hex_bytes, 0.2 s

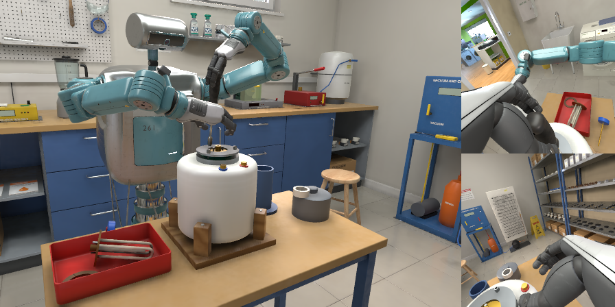R -34 153 838, 19 57 80, 97 0 -24, 46, tips 15 16 124, 21 77 126, 4 77 125. L -50 41 1016, -34 94 8, 22 0 97, 56, tips 15 -11 124, 21 -82 126, 4 -82 125. Base. Camera 1243, 1 26 97, 100 -3 0

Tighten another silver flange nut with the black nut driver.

8008008008008008008588008008008008008008008008007B87FC7FB7F149D7FE6A3800800800800800800800800800800800800
